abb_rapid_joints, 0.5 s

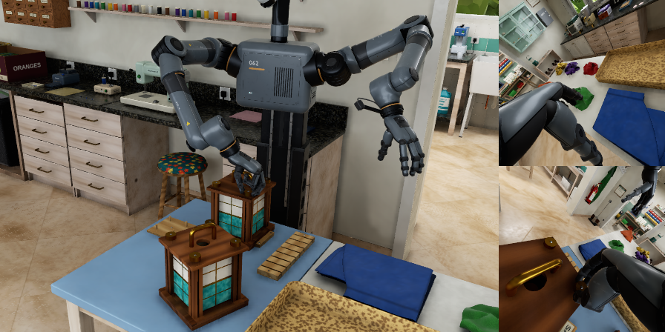R joints 96 37 -120 83 -18 35 91, 498 52 200, -1 -3 -100, -22 98 -2, 17, tips 15 29 123, 25 61 124, 6 65 124, -14 43 56. L joints 37 124 -50 116 -101 52 -111, 452 474 339, -1 0 -100, -71 -70 1, 96, tips 17 13 122, 29 -106 123, 6 -107 125, -18 -107 121. Torso joints 780. Base. Camera 1789 485 824, -88 -29 -37, -33 94 3
T_ROB_R: MoveAbsJ [95.6,36.8,-120.3,83.1,-17.6,35.3,91.1], vmax, fine, tool0;
T_ROB_R: g_MoveTo 17.2;
T_ROB_R: Set_thumb [15.1,29.3,123.0];
T_ROB_R: Set_index [24.8,61.3,123.8];
T_ROB_R: Set_middle [5.6,64.7,124.2];
T_ROB_R: Set_ring [-13.5,42.5,56.5];
T_ROB_L: MoveAbsJ [37.1,124.4,-50.3,115.6,-101.0,52.2,-110.5], vmax, fine, tool0;
T_ROB_L: g_MoveTo 96.0;
T_ROB_L: Set_thumb [16.9,12.7,121.9];
T_ROB_L: Set_index [29.1,-106.0,123.5];
T_ROB_L: Set_middle [5.6,-106.9,124.6];
T_ROB_L: Set_ring [-18.0,-107.0,121.0];
Set_torso [780.3];
Set_base [0.0,0.0,0.0];

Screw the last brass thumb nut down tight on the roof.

T_ROB_R: MoveAbsJ [95.4,36.4,-120.0,82.2,-17.9,36.8,89.6], vmax, fine, tool0;
T_ROB_R: g_MoveTo 2.0;
T_ROB_R: Set_thumb [22.4,61.4,109.9];
T_ROB_R: Set_index [23.8,47.6,118.8];
T_ROB_R: Set_middle [5.6,48.1,116.9];
T_ROB_R: Set_ring [-13.4,42.6,56.4];
T_ROB_L: MoveAbsJ [37.0,124.3,-50.3,115.5,-101.1,52.2,-110.6], vmax, fine, tool0;
T_ROB_L: Set_thumb [16.8,12.6,122.0];
